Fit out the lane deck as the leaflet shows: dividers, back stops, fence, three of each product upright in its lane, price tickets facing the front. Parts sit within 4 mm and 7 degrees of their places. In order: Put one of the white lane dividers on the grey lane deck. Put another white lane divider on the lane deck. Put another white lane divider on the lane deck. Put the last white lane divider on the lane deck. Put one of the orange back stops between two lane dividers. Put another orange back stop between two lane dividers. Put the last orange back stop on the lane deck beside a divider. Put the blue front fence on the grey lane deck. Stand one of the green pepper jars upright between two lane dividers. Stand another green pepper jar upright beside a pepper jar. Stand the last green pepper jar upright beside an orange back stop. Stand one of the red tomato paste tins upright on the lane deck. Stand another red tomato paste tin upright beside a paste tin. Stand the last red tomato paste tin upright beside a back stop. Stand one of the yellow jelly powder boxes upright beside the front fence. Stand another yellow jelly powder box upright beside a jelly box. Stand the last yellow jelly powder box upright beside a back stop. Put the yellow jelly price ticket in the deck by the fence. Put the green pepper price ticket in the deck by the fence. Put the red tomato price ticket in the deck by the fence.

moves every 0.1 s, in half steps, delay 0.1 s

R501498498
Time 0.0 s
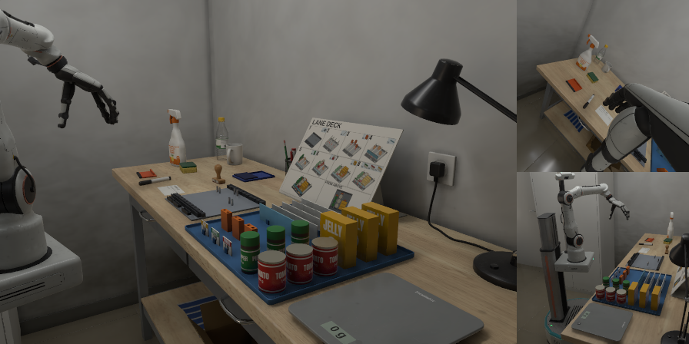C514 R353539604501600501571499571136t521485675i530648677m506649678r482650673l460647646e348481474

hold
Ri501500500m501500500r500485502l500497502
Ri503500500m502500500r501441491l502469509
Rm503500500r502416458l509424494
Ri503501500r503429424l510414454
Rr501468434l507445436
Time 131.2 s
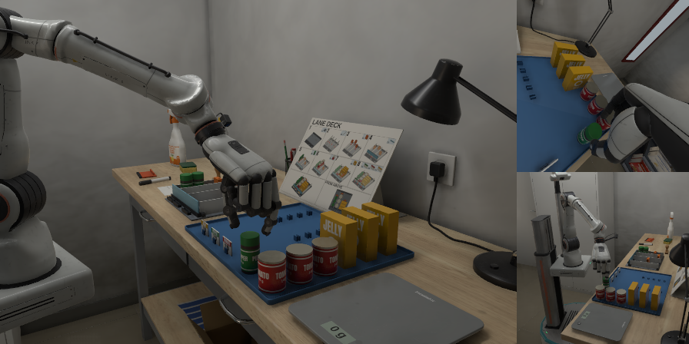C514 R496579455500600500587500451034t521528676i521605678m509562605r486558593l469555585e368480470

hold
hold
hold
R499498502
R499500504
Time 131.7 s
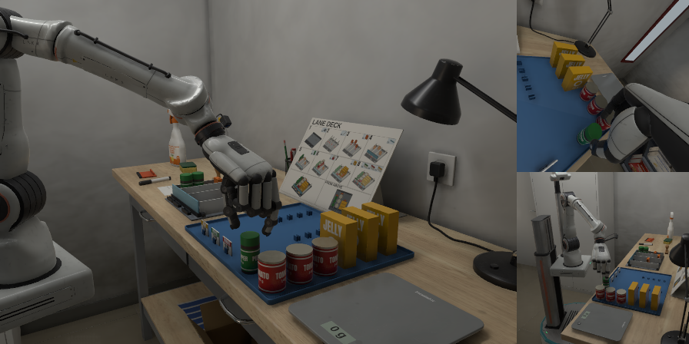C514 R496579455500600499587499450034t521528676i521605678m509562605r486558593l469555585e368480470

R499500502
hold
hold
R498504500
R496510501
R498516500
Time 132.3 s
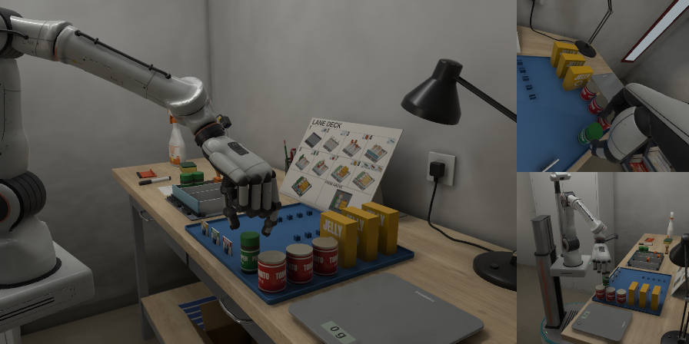C514 R496580456500600499587499450034t521528676i521605678m509562605r486558593l469555585e368480470

R499518502
R498522500
R498522500
R500518500502500500500
R500512500
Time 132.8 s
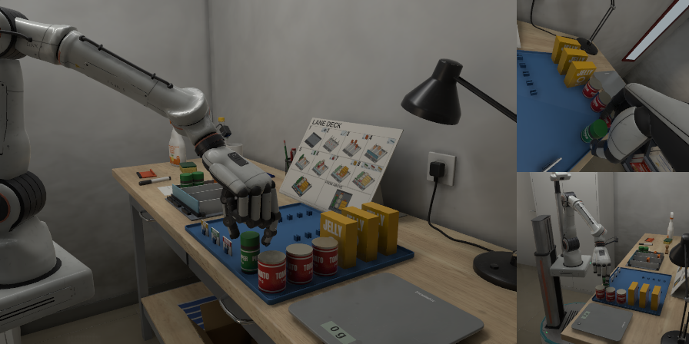C514 R496586456500600499587500451034t521528676i521605678m509562605r486558593l469555585e370480470

R498504500500500500500
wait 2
R500498500
Rt500502500i500496499
Rt500505500i500494499
Ri500495500
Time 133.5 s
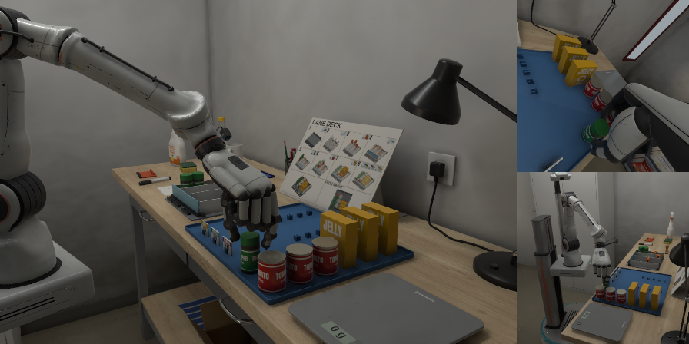C514 R496587456500600500587500451032t521529676i522604678m509562605r486558593l469555585e370480470

Rt500504500i499496500
Rt500503500i499496500
Rt500503500i500495500
Rt500504500i500495500
Rt500504500i500495500
Rt500499500i500495500
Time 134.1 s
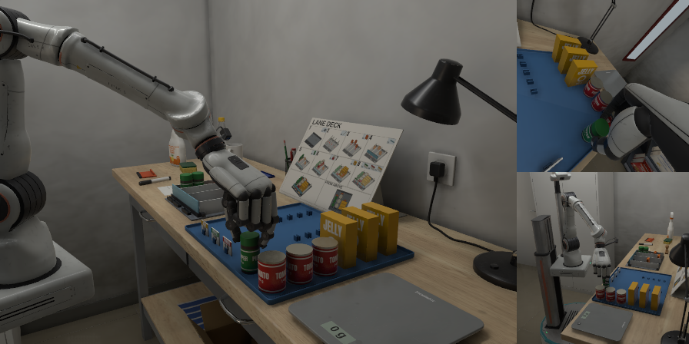C514 R496587456500600500587500451022t521536676i521597678m509562605r486558593l469555585e370480470

Rt500503499i500496499l501500499
Rt501508498i501492498m500500496r500500496l501501497
Rt501514497i501489497l501501496
R498496500m500500495r500500496l501501496
R498480500i502489497m500500495r500500496l501501496
R499458502r500500496
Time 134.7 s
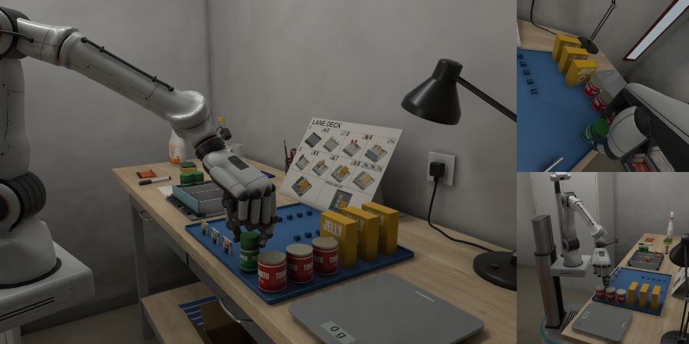C514 R496587456500600500587500450020t521537676i521594678m509562601r486558590l470556581e370480470

R496436511m500500496r500501496l500501497
R492424527m500500496r500501496l500501497
R486424553
R481436574m500500496r499501496l500501497
R476448590m500500496l500501497
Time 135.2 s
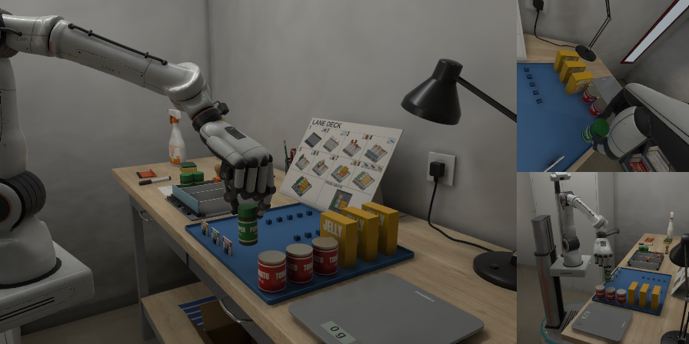C514 R494570462501600500587499450020t521537676i522594678m509562594r486558584l470558576e363480470

R475462594
R473470601t502512498m500502498r500502498l500501498
R473478603
R473484603
R473488603
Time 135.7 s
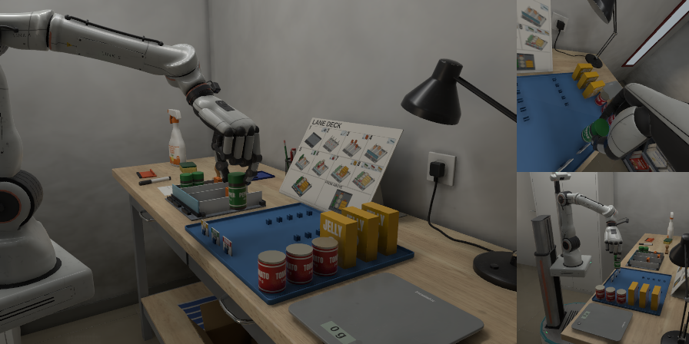C514 R487560488501600499587499450021t522537676i522594678m509564590r486560580l469560572e358480469

R471490603
R473492603
R474496605
R472498607
R471500603
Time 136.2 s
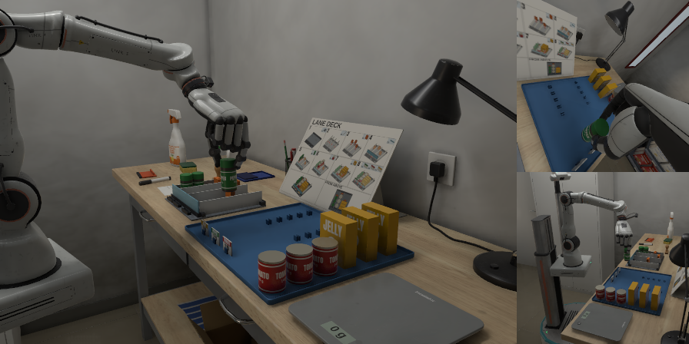C514 R480557517501600499587499450021t522537676i522594678m509564590r486561580l469560572e363480472

R471500603
R473502603
R473502603
R473502603
R473502603
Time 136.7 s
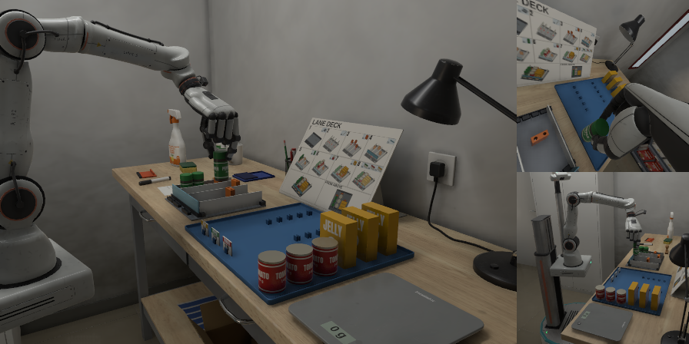C514 R472557545501600499587499450021t522537676i522594678m509564590r486561580l469560572e371481482

R473502603
R473502601
R473504603
R473504601
R472506599
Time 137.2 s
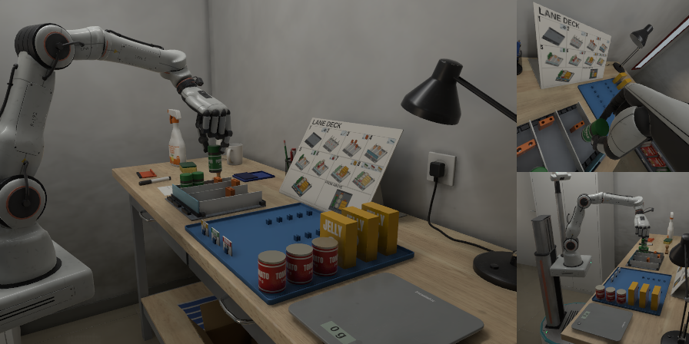C514 R465558574500600499587499450021t522537676i522594678m509564590r486561580l469560572e378486499

R474506599
R476510588
R480512573
R487514550
R492516529
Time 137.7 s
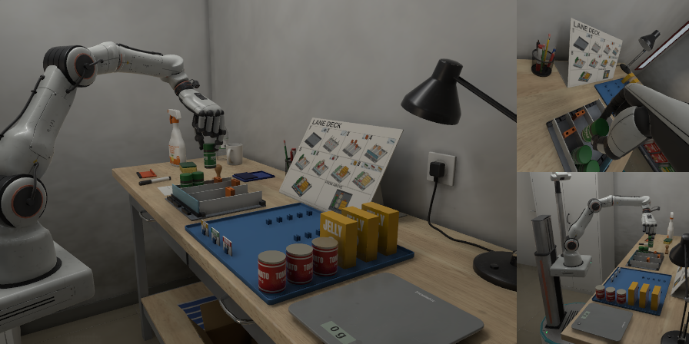C514 R458561600500600499587499450021t522537676i522594678m509564590r486561580l469560572e382497518

R496510511
hold
hold
hold
hold
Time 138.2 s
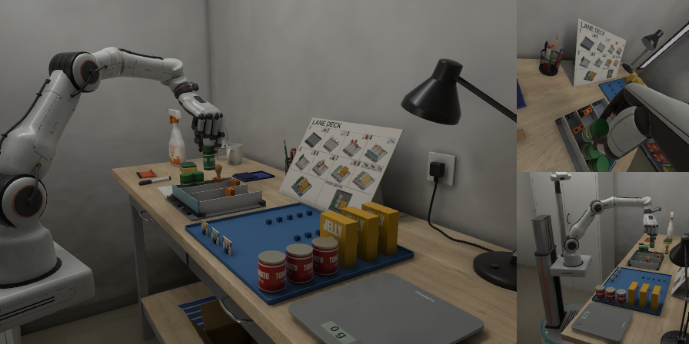C514 R457563604500600500587500450021t522537676i522594678m509564590r486561580l469560572e383500522

hold
R501498496
R501496494
hold
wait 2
R501500496
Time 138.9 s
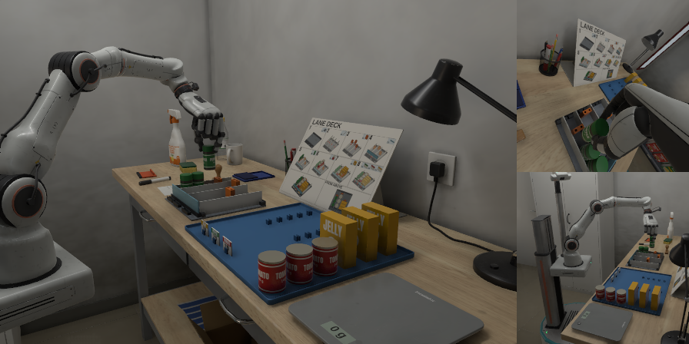C514 R457563604500600500587500450021t522537676i522594678m509564590r486561580l469560572e383499521

R501504494
R501510494
R499514496
R497522497
R495530495
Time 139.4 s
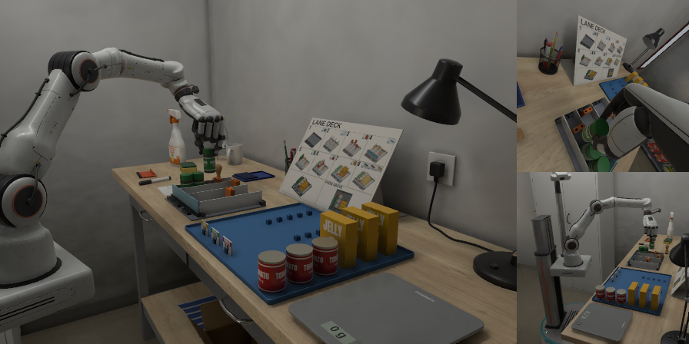C514 R457566603500600500587500450021t522537676i522594678m509564590r486561580l469560572e383499521

R497538495
R499542496
R501548496
R501548498
R501538498
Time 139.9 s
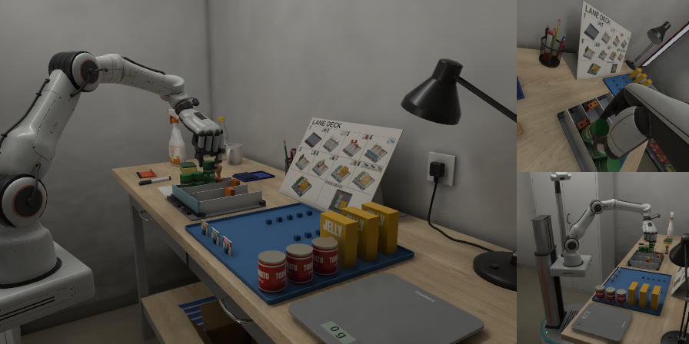C514 R457578603500600500587500450021t522537676i522594678m509564590r486561580l469560572e383499521

R501526498
R501516498
R499512496
R500506498
R500504498
